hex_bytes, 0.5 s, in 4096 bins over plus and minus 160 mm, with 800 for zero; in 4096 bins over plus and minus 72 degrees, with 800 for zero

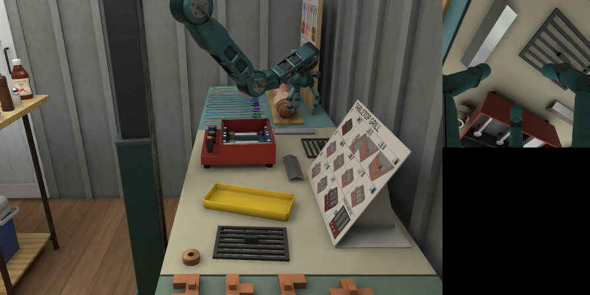R 313 482 1539, 0 100 0, 8 0 -100, 79, tips 0 -48 152, 41 24 152, -41 24 152. Base. Camera 627, -1 39 92, 100 3 0

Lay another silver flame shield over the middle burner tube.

8048077FD80080080077D8008008008008008008008008008B9801813
